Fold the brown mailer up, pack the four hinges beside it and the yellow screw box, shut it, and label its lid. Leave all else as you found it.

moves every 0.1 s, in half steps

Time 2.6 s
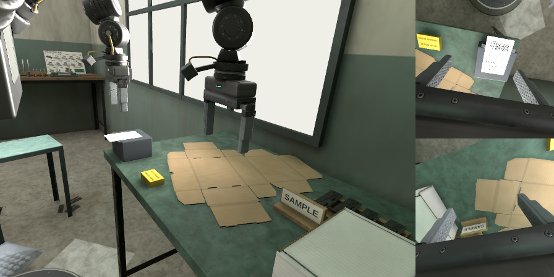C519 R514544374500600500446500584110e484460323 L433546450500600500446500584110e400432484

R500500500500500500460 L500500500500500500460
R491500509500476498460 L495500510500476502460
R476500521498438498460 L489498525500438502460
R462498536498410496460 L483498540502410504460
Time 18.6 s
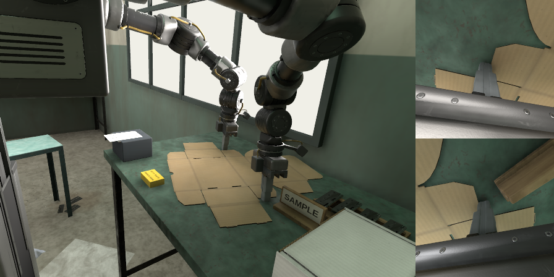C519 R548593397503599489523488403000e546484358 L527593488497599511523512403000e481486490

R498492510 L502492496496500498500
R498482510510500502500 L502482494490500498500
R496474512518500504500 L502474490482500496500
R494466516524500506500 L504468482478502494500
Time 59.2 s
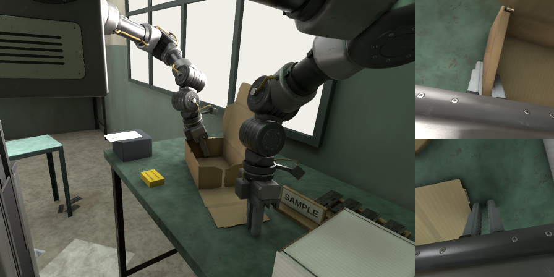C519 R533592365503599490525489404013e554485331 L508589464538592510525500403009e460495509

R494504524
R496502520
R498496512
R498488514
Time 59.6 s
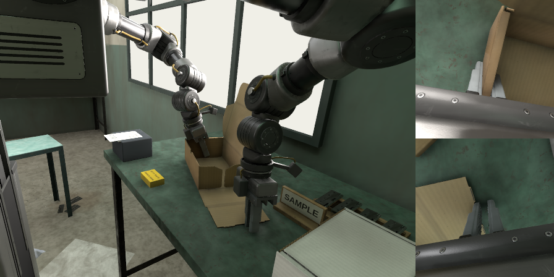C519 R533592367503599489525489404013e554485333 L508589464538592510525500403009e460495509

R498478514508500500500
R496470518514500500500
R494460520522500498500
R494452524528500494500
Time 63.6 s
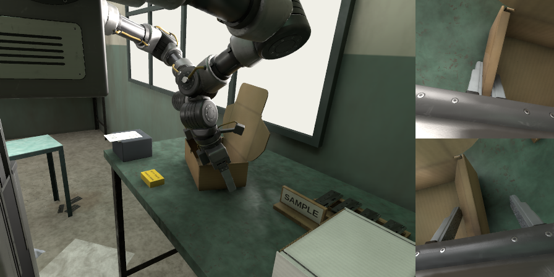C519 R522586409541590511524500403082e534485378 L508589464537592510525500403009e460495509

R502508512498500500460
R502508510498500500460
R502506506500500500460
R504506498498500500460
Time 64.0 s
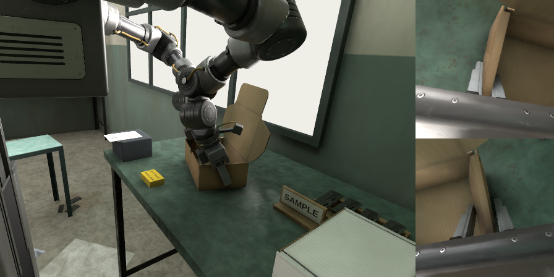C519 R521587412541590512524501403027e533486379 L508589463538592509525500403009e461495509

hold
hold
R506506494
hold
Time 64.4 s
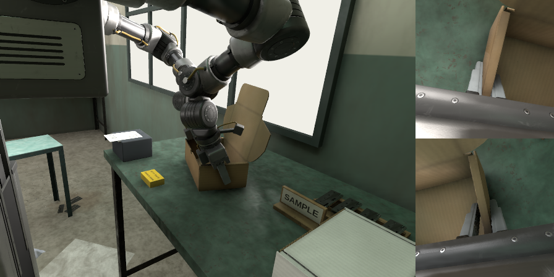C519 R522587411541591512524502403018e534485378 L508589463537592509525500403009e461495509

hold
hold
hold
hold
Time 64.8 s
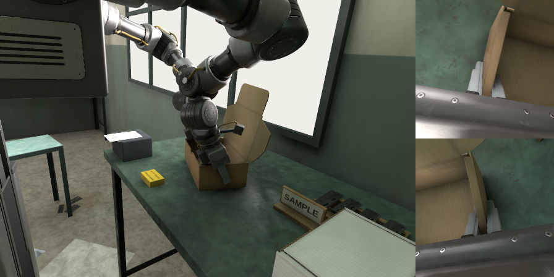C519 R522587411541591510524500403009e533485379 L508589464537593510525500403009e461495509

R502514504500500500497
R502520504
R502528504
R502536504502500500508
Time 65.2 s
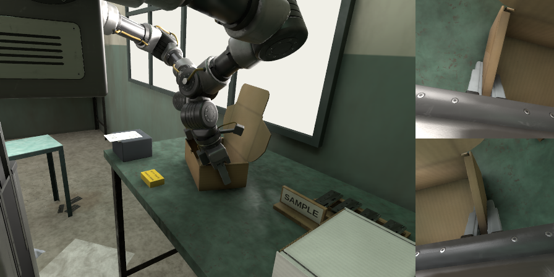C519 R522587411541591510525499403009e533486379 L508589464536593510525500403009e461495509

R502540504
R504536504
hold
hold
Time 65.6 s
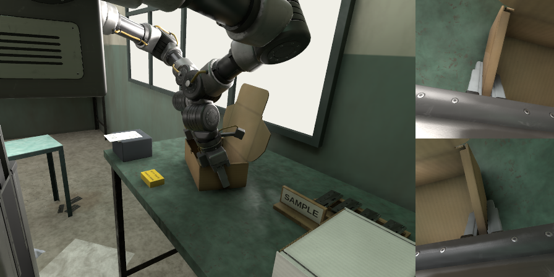C519 R521589410537592509525500403010e535487377 L508589464537593510525500403009e461495509

hold
R510528504502502490534
hold
hold
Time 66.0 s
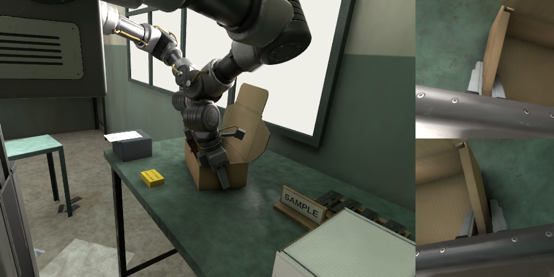C519 R521590410536593509525500403028e535487377 L507589464537592510525500403009e461495509

R512528504504502488500
hold
hold
R512520504e478512524
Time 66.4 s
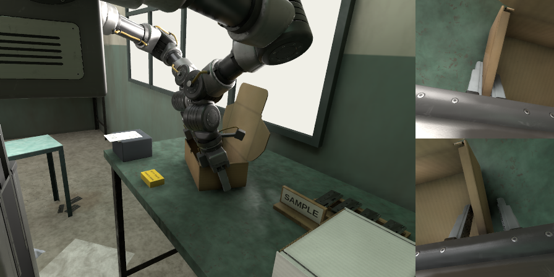C519 R521590411535593510525501403044e535488376 L507589464538592510525500403009e460495509

R512484504 L508506502502502492500
R512442504 L508502502
R510404504e494422520 L508500504
R502392498e488390522
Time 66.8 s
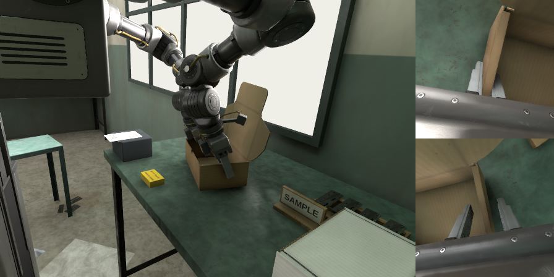C519 R522577411540591511524501403044e535479378 L508589464539591510525500403009e460495509

R500402484502506502500e502394498 L502502500
R500420468506516510500e524418464
R499444444514532526500e553450417 L508504502500498498500
R499464426520542536500e573470377 L516504502500496498500
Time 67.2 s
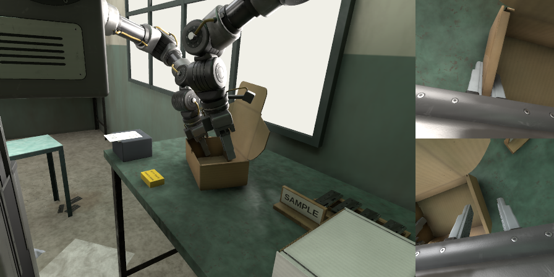C519 R522562403531594511509509401044e539462372 L509589465540591510525500403009e460495510

R499474414522550544500e580492341 L522504504502492498500
R497478410524550546500e572514317 L524504506502490498500
R497476408524552546500e558520299 L532504510502486496500
R495476410524552546500 L538504512500484496500
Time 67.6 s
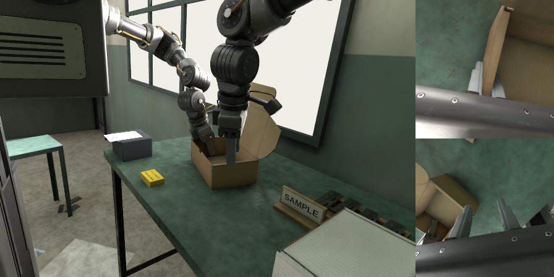C519 R521557385507598521469522407044e554462337 L514589466539591513532500405009e463495507

R497476414524550544500 L542504510500484496500
R499478420522546540500 L540504510502484496500
R499484448514530528500 L534502510502486496500
R500494480506512512500 L522504506502490496500
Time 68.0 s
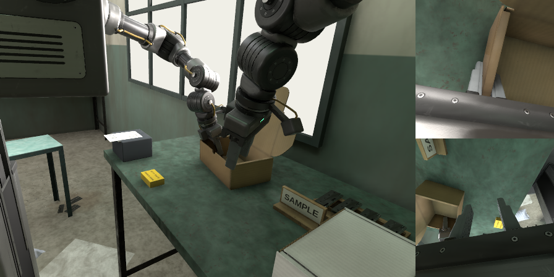C519 R521553371492594534441523423044e554466299 L521589467538591517541500409009e467495504

R500500502 L512504506
L506504506500498498500
hold
hold
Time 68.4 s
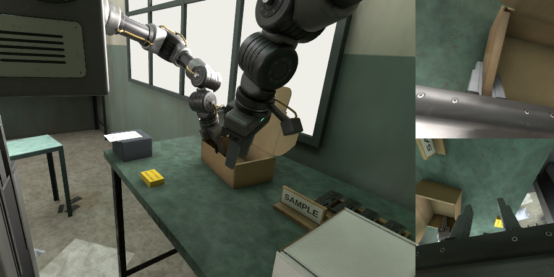C519 R521553372492594533441522423044e553466297 L522589468537591517543500410009e467495503

hold
hold
R500500502500500500497 L500504500500500498535
hold
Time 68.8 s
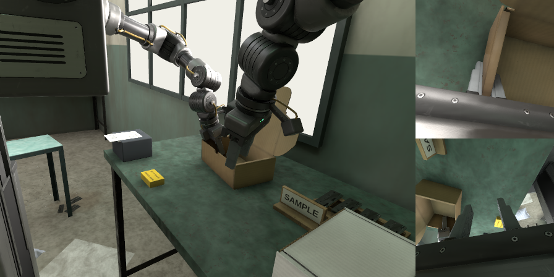C519 R521553372492594534441522423041e553466297 L522589468537591517543500410009e467495503

hold
hold
hold
hold
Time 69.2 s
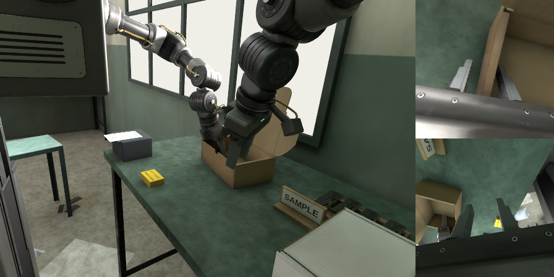C519 R521553372492594534441522423041e553466297 L522588468537591517543500410044e467495503

R508504504498506500500 L500498502
R548520516496536506500 L500458502
R592536529496570510500 L502414502
R618544537496590512500e506520524 L500388504e508420512
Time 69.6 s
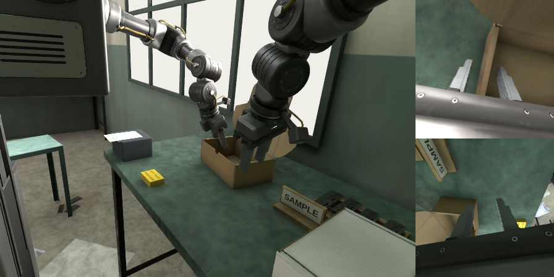C519 R533557376498594533419517445041e554469299 L522578468538591517543499410044e467490505

R624546539494594512500 L494390510498496500500
R626542539494594512500 L476412530484480508500
R624538541494596512500 L457440552466460514500
R624532541494596512500e507522572 L443462569454448520500
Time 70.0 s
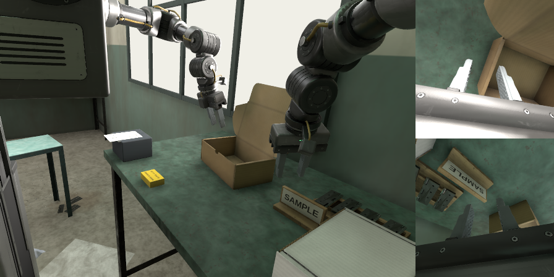C519 R558566384509596526400507506041e555473308 L516562475530595509558490420044e462477512

R622528541494596512500e505520578 L439468577450446521500
R624526541494596512500e501522592 L439470577448444523500
R622530537494594512500e495532602 L439470575448444523500
R600542531496576508500e489536596 L441470573450444520500
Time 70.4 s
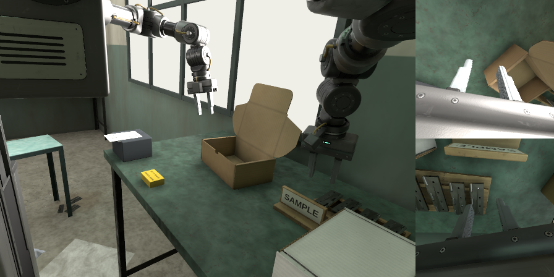C519 R583572392513598515424500565041e556478326 L503556490517597483586477455044e440475524

R572556523496556506500 L445472571452448520500
R538542512498532502500 L462480544468466512500
L484492516
hold
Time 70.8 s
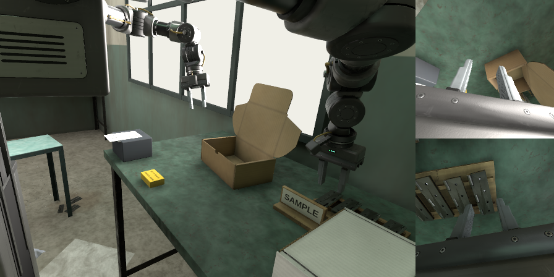C519 R589578394514598511438500579041e553484338 L497553498515594468595477477044e428474528

L502498496
hold
hold
R500500504
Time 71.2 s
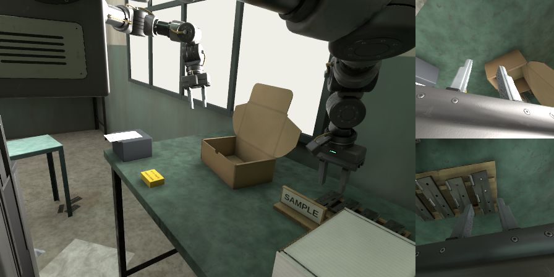C519 R589578394514598511438500579041e553484338 L497553498515594469595478477044e428474528

L498502502
R500500500 L498502500500500502500
hold
hold
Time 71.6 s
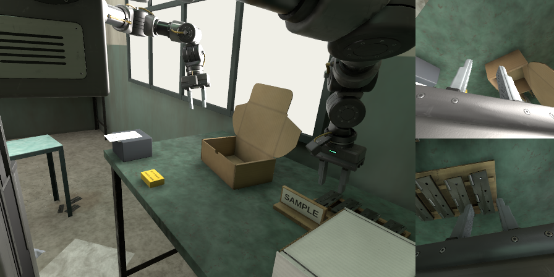C519 R590579394514598511438500579041e553484338 L497553498514594469595478477044e428475528

hold
R500526506
R498548510
R498548508
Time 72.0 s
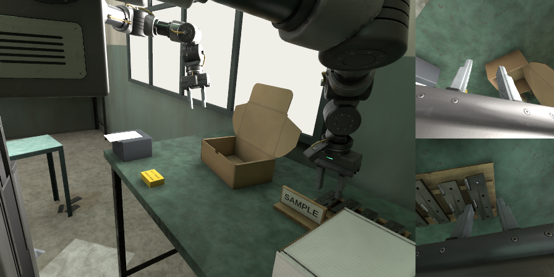C519 R589585395514598511438500579041e552488340 L497553498514594469595478477044e428474528

R500526502
R496510504
R492504506
R492504508
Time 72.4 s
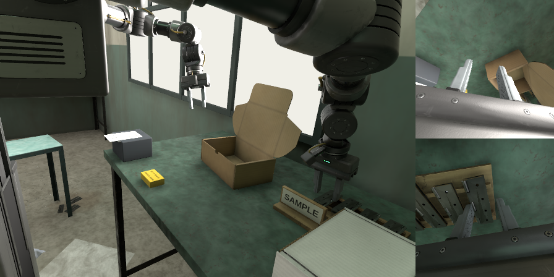C519 R589586396514598511438501579041e551490342 L497553498514594469595478477044e428474528

R494504508
R494496506
R496490502
R506482492
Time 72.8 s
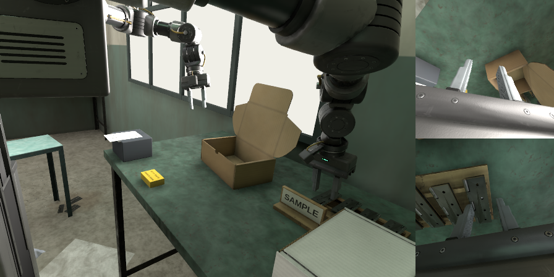C519 R588585397514598511438500579041e551489342 L497553499514594469595478477044e428475528

R510482486
R508488488
hold
hold
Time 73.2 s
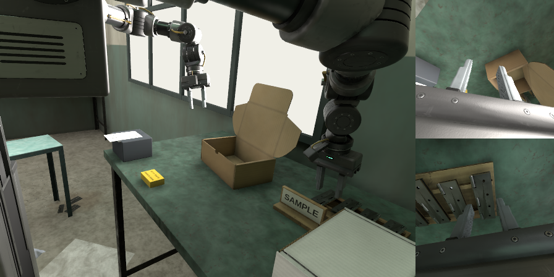C519 R589583395514598511438500579041e552488340 L497553498514594469595478477044e428474528

hold
hold
hold
R500500496
hold
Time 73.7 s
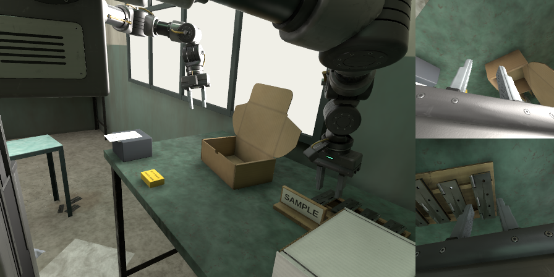C519 R589583395514598511438500579041e552488340 L497553498514594469595478477044e428474528

hold
hold
R494506496500508502500
R490512494500514502500
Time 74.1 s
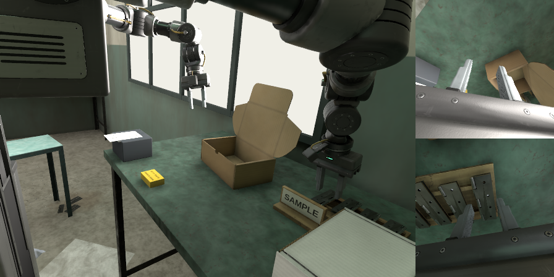C519 R589584395514599510441500581041e552488340 L497553498514594469595478477044e428474528

R492522496500512500500
R496526498
R498518500
hold
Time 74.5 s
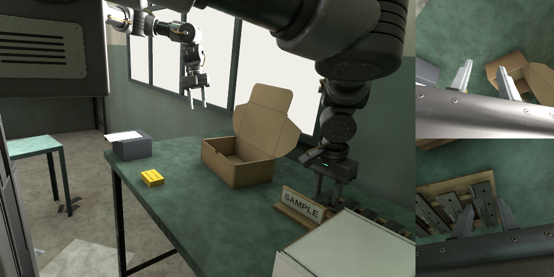C519 R588588394514598510444500583041e552491340 L497553498514594469595478477044e428474528

R500500500
hold
hold
R500500500500500500460
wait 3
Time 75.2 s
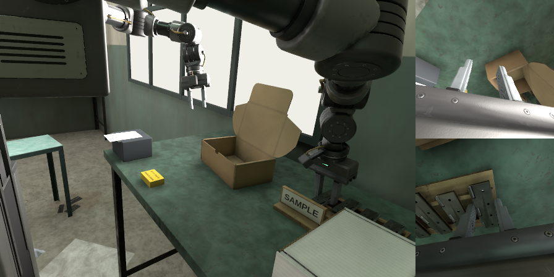C519 R588588394514598510444500583033e552491340 L497553498514594469595478477044e428474528

hold
hold
R500484500
R500456500
R490430496500496500500e514448476
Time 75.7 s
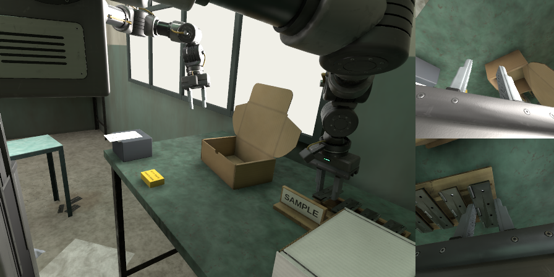C519 R588582394515598510444500583033e552489339 L497553498514594469595478477044e428474528

R470416488500486500500e518438458
R442426477500472500500e517442440
R412446465500456502500
R392466459500446502500
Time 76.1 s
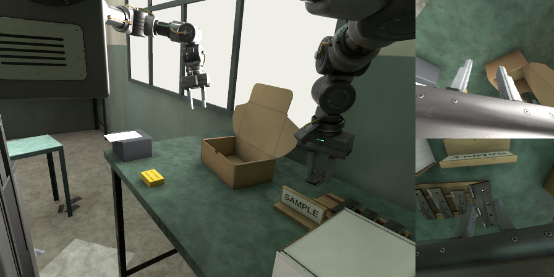C519 R575569389512598513427500568033e555478327 L497553498514594469595478477044e428475528

R384474461500440502500
R392478479500440502500
R402482505500442502500e500484498
R418486543500442500500e500486536
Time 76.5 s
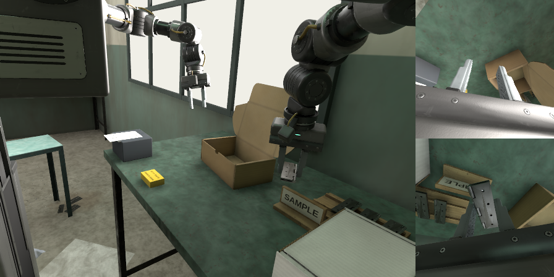C519 R554565386506598517406500533033e556475318 L497553498514594469595478477044e428474528

R433492577500442500500e499490576
R443498599498444500500e493498598 Le500506500
R451496614500444500500e485496612
R453500618500446500500e477498616 Le502492500
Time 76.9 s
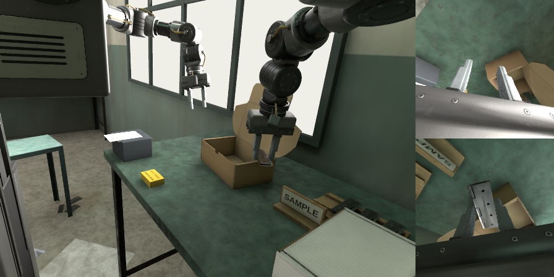C519 R543565407499599517400500494033e554473336 L497553499514594469595478477044e428475528

R455500620502444500500e471500620
R459506610502448500500e465500612
R465524592500458500500
R477528562500472500500
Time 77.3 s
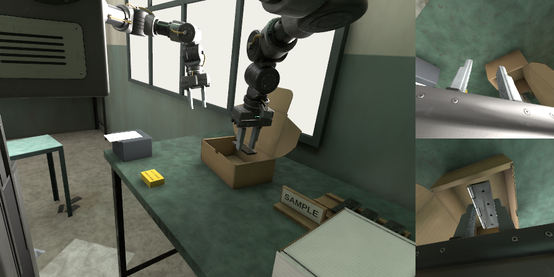C519 R535567428493599515408499461033e547474359 L497553499514594469595478477044e428474528

R488516530502486500500
L500498498
hold
hold
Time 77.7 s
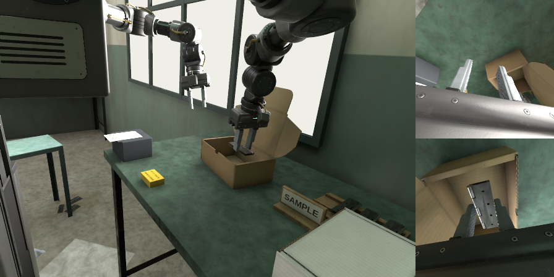C519 R534569430492598516409500458033e545476363 L497553498514594469595478477044e428474528

R500538500
R498576500
R498598498500498500500
R500590498500498498500
